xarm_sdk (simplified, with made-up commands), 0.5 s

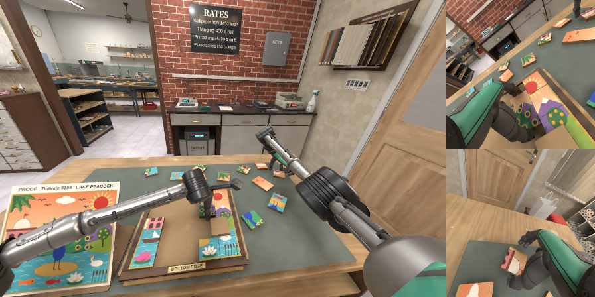R 594 -529 43, 13 -10 -99, -62 -78 -1, 73, tips 15 3 124, 24 91 125, 6 91 125, -10 40 66, -21 39 60. L 510 -134 34, 0 -7 -100, -97 23 -2, 79, tips 15 -1 124, 23 -95 126, 6 -95 125, -10 -43 56, -22 -42 52. Base. Camera 148 -34 466, 82 -34 -47, -36 -93 5
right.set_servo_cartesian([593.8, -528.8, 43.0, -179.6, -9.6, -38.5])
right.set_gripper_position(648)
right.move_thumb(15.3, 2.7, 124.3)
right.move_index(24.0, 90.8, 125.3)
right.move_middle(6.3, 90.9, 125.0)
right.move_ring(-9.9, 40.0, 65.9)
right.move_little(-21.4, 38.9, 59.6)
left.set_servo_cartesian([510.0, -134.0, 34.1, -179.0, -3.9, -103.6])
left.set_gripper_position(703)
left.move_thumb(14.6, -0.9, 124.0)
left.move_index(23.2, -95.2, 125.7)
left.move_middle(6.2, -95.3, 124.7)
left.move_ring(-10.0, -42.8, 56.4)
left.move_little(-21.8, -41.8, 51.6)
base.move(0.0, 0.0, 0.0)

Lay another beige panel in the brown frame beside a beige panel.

right.set_servo_cartesian([593.8, -528.8, 42.9, -179.6, -9.6, -38.5])
right.set_gripper_position(543)
right.move_thumb(15.3, 9.4, 124.3)
right.move_index(23.5, 87.2, 125.3)
right.move_middle(6.3, 87.3, 125.0)
right.move_ring(-9.9, 39.7, 65.1)
right.move_little(-21.3, 39.4, 58.6)
left.set_servo_cartesian([509.3, -136.0, 34.1, -180.4, -3.9, -103.1])
left.set_gripper_position(717)
left.move_thumb(14.2, 0.3, 124.1)
left.move_index(23.2, -96.4, 125.5)
left.move_middle(6.4, -96.5, 124.7)
left.move_ring(-10.0, -43.0, 56.2)
left.move_little(-21.5, -41.9, 51.8)
base.move(-0.1, 0.0, 0.0)
